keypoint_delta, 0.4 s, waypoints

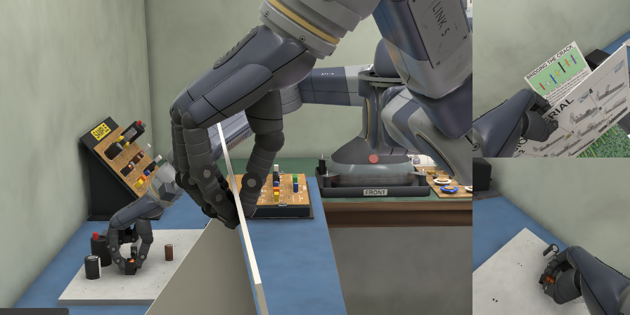R -222 495 1275, -6 100 0, -100 -6 6, 13, tips 15 32 124, 23 59 126, 6 60 125, -10 40 63, -21 40 56. L -5 154 520, 6 99 8, 100 -5 -7, 0, tips 15 -39 123, 22 -52 125, 3 -50 124, -13 -48 122, -28 -50 109. Base. Camera 531, -1 22 97, 100 3 0

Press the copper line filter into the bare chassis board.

R509460510490499501514501499t502523491i498486495m500489495r500500496l500501497 L501498501t500467482i497524486m501508495r502504498l500500500 B500500500
